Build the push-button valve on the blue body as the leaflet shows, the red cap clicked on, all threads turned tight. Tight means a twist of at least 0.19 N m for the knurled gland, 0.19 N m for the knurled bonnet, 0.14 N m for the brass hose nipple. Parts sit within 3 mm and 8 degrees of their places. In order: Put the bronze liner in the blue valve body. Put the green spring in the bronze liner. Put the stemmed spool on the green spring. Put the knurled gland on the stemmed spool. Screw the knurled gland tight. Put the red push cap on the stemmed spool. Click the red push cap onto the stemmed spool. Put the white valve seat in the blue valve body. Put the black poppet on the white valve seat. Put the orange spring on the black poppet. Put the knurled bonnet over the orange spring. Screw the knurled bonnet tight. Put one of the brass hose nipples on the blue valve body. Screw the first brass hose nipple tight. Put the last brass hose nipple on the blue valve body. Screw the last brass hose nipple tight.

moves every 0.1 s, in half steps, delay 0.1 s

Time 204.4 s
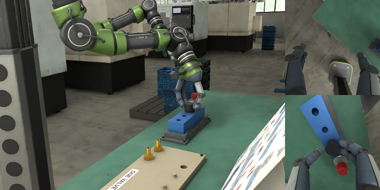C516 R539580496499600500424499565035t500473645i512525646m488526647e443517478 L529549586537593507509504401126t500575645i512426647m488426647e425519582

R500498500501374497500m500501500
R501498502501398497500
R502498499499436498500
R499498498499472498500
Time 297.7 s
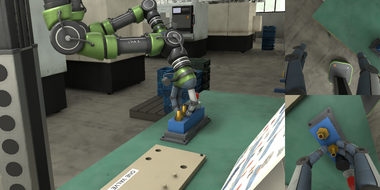C516 R533583486500600500447500585022t500481646i512518647m488521647e440517476 L529549586537593507509504401126t500575645i512426647m488426647e425519582

Rm500496500
hold
Rt500495500i500506500m500501499
R499500498500496500500m500502499
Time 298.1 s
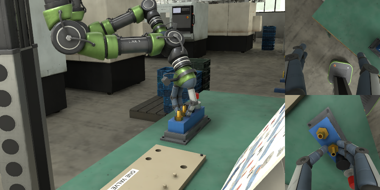C516 R533583486500600500447500585023t500480646i512520647m488520647e441517476 L529549586537593507509504401126t500575645i512426647m488426647e425519582

R500500500500482500500t500495500m500503499
R500500500500452500500i500501499
R498498501500420500500
R498498501500400500500
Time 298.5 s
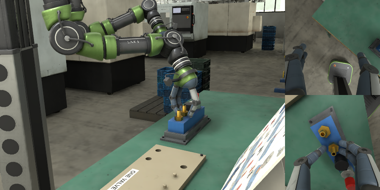C516 R533583486500600500434500575031t500475646i512524647m488523647e440518476 L529549586537593507509504401126t500575645i512426647m488426647e425519582

R498498501502394499500
R500498500501394497500
R500498500501404497500
R500498500499436498500
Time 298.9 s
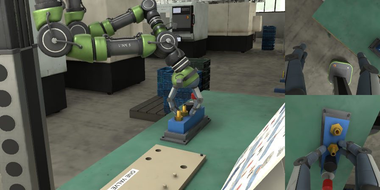C516 R533583486499600500401499514031t500475646i512524646m488523647e431519472 L529549586537593507509504401126t500575645i512426647m488426647e425519582

R502498499499470498500
R499498498
hold
hold
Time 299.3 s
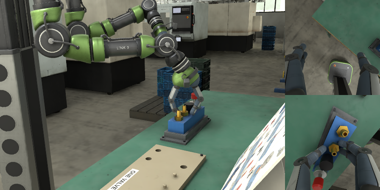C516 R533583486500600500400500501031t500475646i512524646m488523647e431519472 L529549586537593507509504401126t500575645i512426647m488426647e425519582

R496500499t500506500i500496500m500495500
R496500499500502500500
R496500499500504500500i500496500
R498498501500512500500t500501500i500500501m500499500
R498498501500544500500t500505498i500498499m500496499
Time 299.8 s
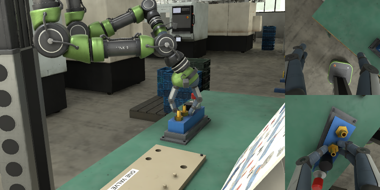C516 R533583486500600500400500502023t500480646i512520646m488520647e430519472 L529549586537593507509504401126t500575645i512426647m488426647e425519582

R497500499500578500500t500508497i500495499m500494498
R497500497500604500500t500506498i500496499m500496499
R497498497500614500500t500507498i500496499m500496499
R497498497500616500500t500508498i500496499m500496499
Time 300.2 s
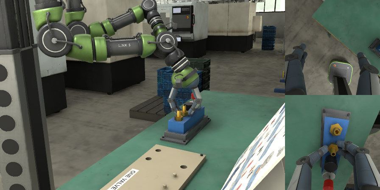C516 R533583486499600501411499546019t500482645i512519646m488518646e435518474 L529549586537593507509504401126t500575645i512426647m488426647e425519582

R497498497497610499500t500509497i500495499m500495499
R497498497497576499500i500495498
R496498499498540501500t500507497
Rt500506498m500496499
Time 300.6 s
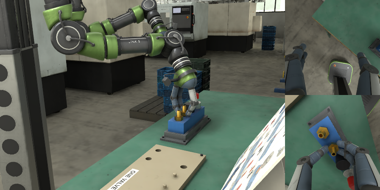C516 R533583486500600500452500587018t500483645i512519646m488518646e442517476 L529549586537593507509504401126t500575645i512426647m488426647e425519582

Ri500495499
hold
R497498499500500500500
hold
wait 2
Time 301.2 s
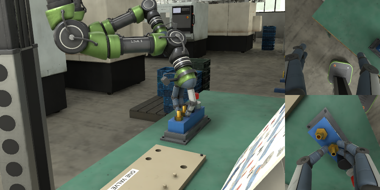C516 R533583486500600500455500589019t500483645i512519646m488518646e443517477 L529549586537593507509504401126t500575645i512426647m488426647e425519582

R497498499500494500500t500506498
R497498499502484499500t500502499i500498499m500498499
R497498499502452499500t500499500i500501500m500501500
R498498501502420499500t500498500i500502500m500502500
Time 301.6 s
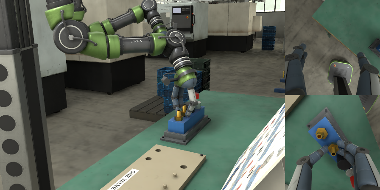C516 R533583486500600500446500584020t500482645i512520646m488518646e441517476 L529549586537593507509504401126t500575645i512426647m488426647e425519582

R498498501500394500500t500497500i500503500m500504500
R498498501500384500500t500496500i500504500m500504500
R500498500501382497500i500502500m500503500
R501498502501390497500
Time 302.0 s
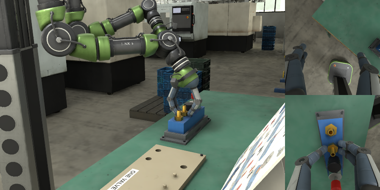C516 R532583486498600500406498534028t500478645i512523646m488522646e433519473 L529549586537593507509504401126t500575645i512426647m488426647e425519582

R503496501501424496500
hold
R499498498501488497500t500499500
Rm500501500
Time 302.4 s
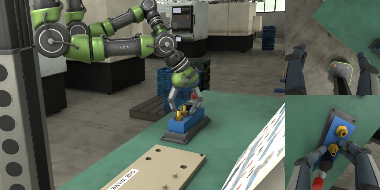C516 R533583486500600500400500501029t500477645i512523646m488522646e430519472 L529549586537593507509504401126t500575645i512426647m488426647e425519582

hold
Rt500499500
Rt500504500i500496500m500496500
Rm500495500
R498498501500502500500t500505500i500496500
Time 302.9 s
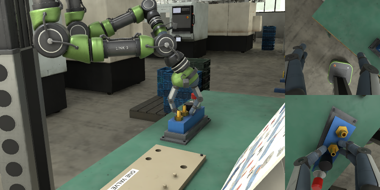C516 R533583486500600500400500501025t500479645i512521646m488521647e430519472 L529549586537593507509504401126t500575645i512426647m488426647e425519582

R498498501500504500500i500498500m500498500
R498498501500512500500t500511496i500492497m500492497
R497500499500544500500t500516493i500488496m500488496
R497500497500578500500t500512495i500491497m500491497
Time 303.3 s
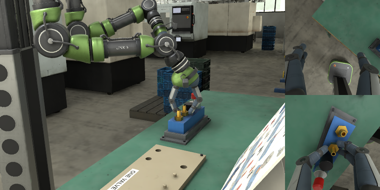C516 R533583486500600500400500510018t500482645i512517646m488517646e431519472 L529549586537593507509504401126t500575645i512426647m488426647e425519582

R497498497500604500500t500513495i500491497
R495498498498614501500t500514494i500490497m500491497
R495498498498616501500t500516493i500488496m500490496
R497498497498610501500t500518492i500487495m500488495
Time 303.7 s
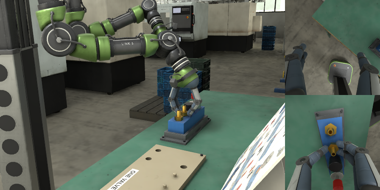C516 R533583486500600501426499568017t500482644i512517646m488516645e437518475 L529549586537593507509504401126t500575645i512426647m488426647e425519582

R497498497497578499500
hold
Ri500486494
R497496499500502500500t500518492m500487495
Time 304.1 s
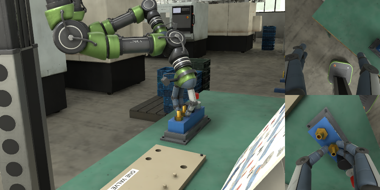C516 R533583486500600500454500589017t500483644i512517645m488516645e442517476 L529549586537593507509504401126t500575645i512426647m488426647e425519582

Ri500485495
Rt500514494i500489496m500490496
R497496499500496500500t500505498i500496499m500497499
R497496499500486500500t500499500i500501500m500501500
R497498499500454500500t500498500i500502500m500502500
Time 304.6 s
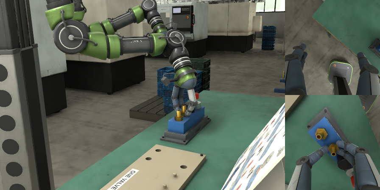C516 R533583486500600500453500588018t500482644i512518646m488517645e442517476 L529549586537593507509504401126t500575645i512426647m488426647e425519582

R498498501500420500500t500497500i500503500m500503500
R498500501502394499500
R498498501502384499500
R500498500502382499500
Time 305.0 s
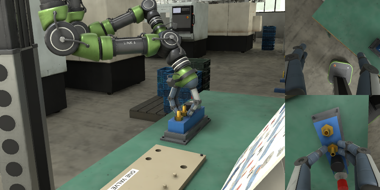C516 R533583486499600500414499550025t500479644i512521646m488520646e434518474 L529549586537593507509504401126t500575645i512426647m488426647e425519582

R500498500501390497500
R503498501501424496500
Rt500501500
R500496500499488498500i500499500
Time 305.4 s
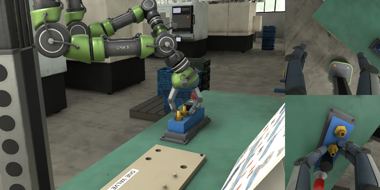C516 R533583486500600500400500502025t500478644i512521646m488520646e430519472 L529549586537593507509504401126t500575645i512426647m488426647e425519582

Rt500499500i500501500m500502500
Rt500498501m500503501
Rt500497501i500502501
Rt500502501i500497501m500498501
Rt500504501m500496501
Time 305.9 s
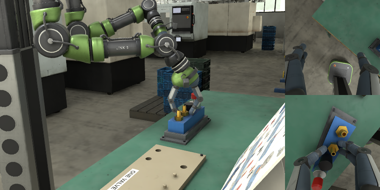C516 R533583486500600500400500501029t500477645i512522646m488522646e430519472 L529549586537593507509504401126t500575645i512426647m488426647e425519582

R497500499500502500500i500495500m500495500
R497500499500504500500t500507498i500494498m500494498
R497500499500512500500t500512495i500490497m500490497
R497500499500544500500t500508497i500494498m500494498
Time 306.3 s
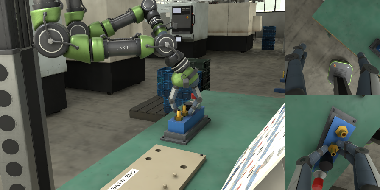C516 R533583486500600500400500503019t500481645i512518646m488518646e431519472 L529549586537593507509504401126t500575645i512426647m488426647e425519582

R497498499500578500500
R497498499500604500500
R497498497500614500500t500508498i500494499
R497498497499616498500
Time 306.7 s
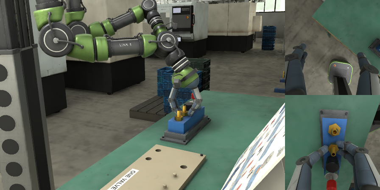C516 R533583486499600500411499546019t500481645i512517646m488517646e433519473 L529549586537593507509504401126t500575645i512426647m488426647e425519582

R497498499497610499500t500508497
R497498499497576499500
R497498499500540500500t500506498i500495498m500496499
R497498499500512500500t500505498i500496498m500497499
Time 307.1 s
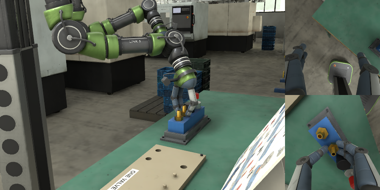C516 R533583486500600500453500588019t500482645i512518647m488517646e442517476 L529549586537593507509504401126t500575645i512426647m488426647e425519582

Rt500504499
Ri500496499
Rt500504499i500496499
R497498499500496500500t500501500i500499500m500499500
R499498498500488500500t500499500i500501500m500501500
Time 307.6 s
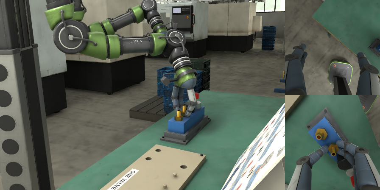C516 R533583486500600500454500589019t500481645i512518646m488518646e442517476 L529549586537593507509504401126t500575645i512426647m488426647e425519582

R500498500500456500500t500498500i500502500m500502500
R498500501500420500500t500497500i500503500m500504500
R498500501502394499500t500496500i500503500m500504500
R498498501502386499500
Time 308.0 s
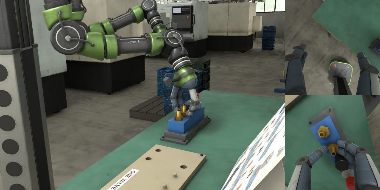C516 R533583486499600500429500570025t500479645i512521647m488520646e437518474 L529549586537593507509504401126t500575645i512426647m488426647e425519582

R500498500501386497500m500502500
R500498500499392498500t500499500i500501500
R502498499499424498500t500499500
hold
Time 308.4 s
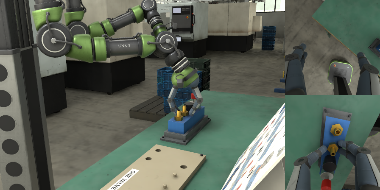C516 R533583486499600500401499511029t500476645i512523647m488523647e431519472 L529549586537593507509504401126t500575645i512426647m488426647e425519582

R499498498501488497500
hold
hold
hold
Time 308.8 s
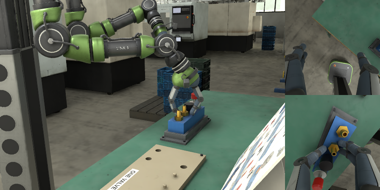C516 R533583486500600500400500501030t500476645i512523647m488523647e430519472 L529549586537593507509504401126t500575645i512426647m488426647e425519582

Rt500504500i500495500m500496500
R496500501500502500500t500505500m500495500
R496500501500504500500t500505500i500495500
R496500501500512500500t500503499i500497499
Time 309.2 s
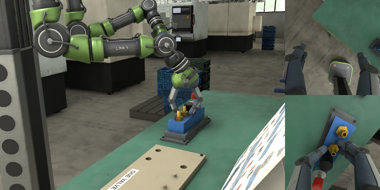C516 R533583486500600500400500502022t500480645i512519647m488519647e430519472 L529549586537593507509504401126t500575645i512426647m488426647e425519582

R497498499501544502500t500511496i500491497m500492497
R497500499501578502500t500518492i500486494m500487495
R497498497498604501500t500515494i500489496m500489496
R497498497497614499500t500516494i500488496
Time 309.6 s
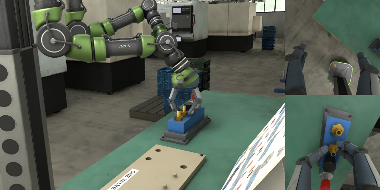C516 R533584486499600501408499538017t500482644i512517646m488516645e433519473 L529549586537593507509504401126t500575645i512426647m488426647e425519582

R497496497497616499500t500517493m500490496
R497496497497610499500i500487495
R497496497500578500500
hold
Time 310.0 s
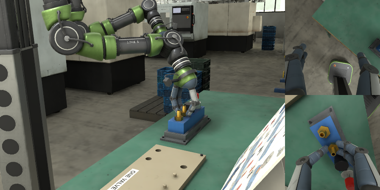C516 R533584486500600500449500586017t500482644i512517646m488516645e441517476 L529549586537593507509504401126t500575645i512426647m488426647e425519582

R497496499500512500500
Rt500515494
hold
R497496499500498500500t500511496i500490497m500492498
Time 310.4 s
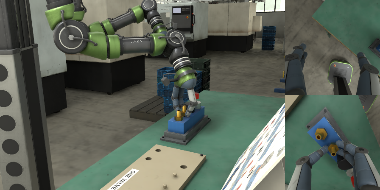C516 R533584486500600500454500589017t500482644i512517646m488516645e442517476 L529549586537593507509504401126t500575645i512426647m488426647e425519582

R497496499500496500500t500504499i500497499m500497499
R497496499500486500500t500499500i500501500m500501500
R497498499500454500500t500498500i500502500m500502500
R498498501500418500500t500497500i500503500m500503500
R498500501500394500500t500497500m500503500
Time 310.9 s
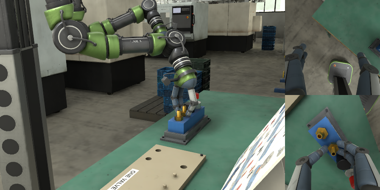C516 R533583486499600500441500581021t500480645i512520647m488518646e439518475 L529549586537593507509504401126t500575645i512426647m488426647e425519582

R498498501502384499500
R500498500501384497500t500499500
R500498500501390497500t500499500i500502500m500502500
R503498501501424496500
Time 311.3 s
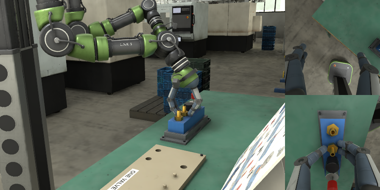C516 R533583486499600500403499526026t500478645i512521646m488521646e431519472 L529549586537593507509504401126t500575645i512426647m488426647e425519582

R502498499501460497500
Rt500499500
Rm500501500
hold
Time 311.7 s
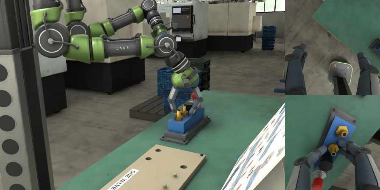C516 R533583486500600500400500500028t500477645i512523646m488522646e431519472 L529549586537593507509504401126t500575645i512426647m488426647e425519582

Rt500503501i500496500m500497501
R496498499500502500500i500495500
Rt500504500m500496500
R496498501500504500500t500503499i500497499
R498498501500512500500t500511496i500492497m500491497
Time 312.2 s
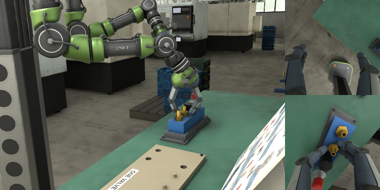C516 R533583486500600500400500501023t500479646i512519647m488519647e430519472 L529549586537593507509504401126t500575645i512426647m488426647e425519582

R497500499500544500500t500517493i500487495m500487495
R497500499500578500500i500488496m500489496
R497498497500604500500
R497498497498614501500t500516494i500488496m500490497
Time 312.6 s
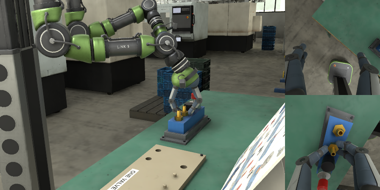C516 R533583486499600501405499530017t500482644i512517646m488515645e433519473 L529549586537593507509504401126t500575645i512426647m488426647e425519582

R497498497498616501500
R497498497497610499500
R497496497497578499500t500515494m500491497
hold
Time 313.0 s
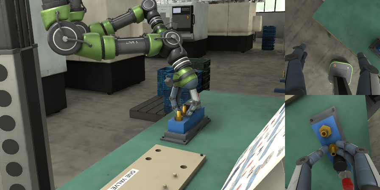C516 R533583486500600500445500583017t500482644i512517646m488516646e441517476 L529549586537593507509504401126t500575645i512426647m488426647e425519582

Rt500513495i500489496m500491497
Rm500492497
Rt500512496i500490497
R497498499500500500500
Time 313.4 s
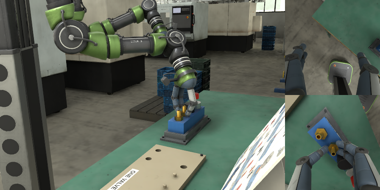C516 R533583486500600500454500589017t500482644i512517646m488516646e442517477 L529549586537593507509504401126t500575645i512426647m488426647e425519582

hold
hold
hold
R497498499500494500500t500510496i500491497m500493498
R497498499502486499500t500504499i500496499m500497499
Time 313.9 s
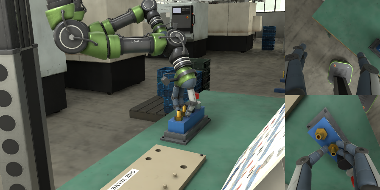C516 R533583486500600500454500589017t500482645i512517646m488516646e443517477 L529549586537593507509504401126t500575645i512426647m488426647e425519582

R497498499502454499500t500499500i500501500m500501500
R497498499502420499500t500498500i500502500m500502500
R498498501500394500500t500497500i500503500m500503500
R498498501500384500500t500497500i500503500m500503500
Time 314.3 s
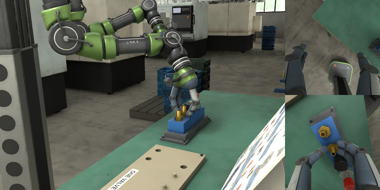C516 R533583486499600500430499571022t500480645i512519646m488518646e439518475 L529549586537593507509504401126t500575645i512426647m488426647e425519582

R500498500501382497500m500503500
R500498500501388497500
R503498501501422496500m500501500
R502498499
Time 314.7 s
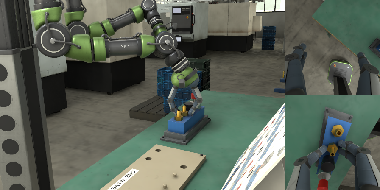C516 R533583486499600500400499506027t500477645i512522646m488521646e431519472 L529549586537593507509504401126t500575645i512426647m488426647e425519582

R500498500501488497500
Rt500499500i500501500m500501500
Rm500502500
Rt500503500i500496500m500497500
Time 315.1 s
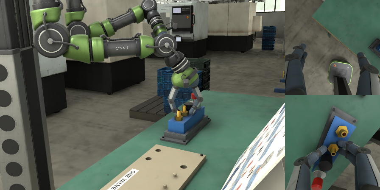C516 R533583486500600500400500501029t500476645i512522646m488522646e430519472 L529549586537593507509504401126t500575645i512426647m488426647e425519582

hold
R499498498500502500500t500504500
R499498498500504500500m500499500
R497498499500512500500t500511496i500492497m500493498
R496498499500544500500t500519492i500486495m500486495
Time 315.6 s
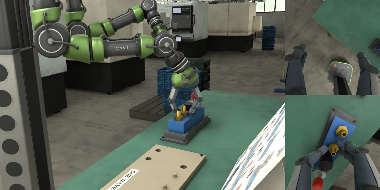C516 R533583486500600500400500502022t500480645i512519646m488519646e430519472 L529549586537593507509504401126t500575645i512426647m488426647e425519582

R496498499500578500500t500517492m500487495
R497498499500604500500t500519492i500487495m500487495
R497498499498614501500
R496498499498618501500
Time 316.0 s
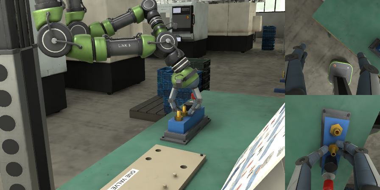C516 R533583486499600501411499546017t500482644i512516645m488516645e435518474 L529549586537593507509504401126t500575645i512426647m488426647e425519582

R497496499497612499500t500518493m500488496
R497496499497578499500
hold
hold
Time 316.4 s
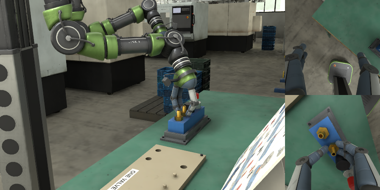C516 R533583486500600500452500588017t500482644i512516646m488517646e442517476 L529549586537593507509504401126t500575645i512426647m488426647e425519582

R497496499500502500500t500516494i500488496m500488496
hold
Rt500512496i500491497m500491497
R498498501500496500500t500504499i500497499m500497499
R498498501500488500500t500499500i500501500m500501500
